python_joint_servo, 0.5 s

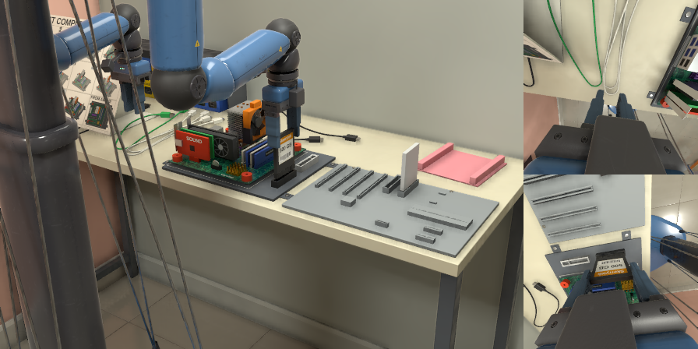R joints 1 -11 111 0 -99 89, 368 -221 940, 1 0 -100, -100 -1 -1, 69. L joints 2 -14 112 0 -98 -2, 349 225 934, 0 0 -100, 0 -100 0, 26. Torso joints 845. Base. Camera -798 -1001 1489, 74 53 -42, 58 -82 -3
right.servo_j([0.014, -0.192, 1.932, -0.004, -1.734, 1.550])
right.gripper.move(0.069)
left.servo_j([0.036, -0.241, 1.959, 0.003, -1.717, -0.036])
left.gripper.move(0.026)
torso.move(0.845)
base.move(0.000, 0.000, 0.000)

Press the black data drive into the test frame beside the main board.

right.servo_j([0.016, -0.240, 1.959, 0.006, -1.656, 1.565])
right.gripper.move(0.059)
